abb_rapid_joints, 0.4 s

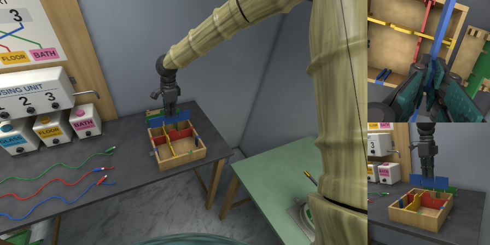R joints 132 13 34 100 -45 -51 -53, 751 -44 961, 1 0 -100, 98 21 1, 5. Torso joints 605. Camera 133 -13 1460, 73 -11 -67, -15 -99 0
MoveAbsJ [132.2,12.8,34.3,99.5,-44.8,-50.5,-53.4], vmax, fine, tool0;
g_MoveTo 5.4;
Set_torso [604.9];

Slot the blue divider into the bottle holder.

MoveAbsJ [137.4,14.3,31.7,112.8,-47.4,-44.1,-47.4], vmax, fine, tool0;
g_MoveTo 0.0;
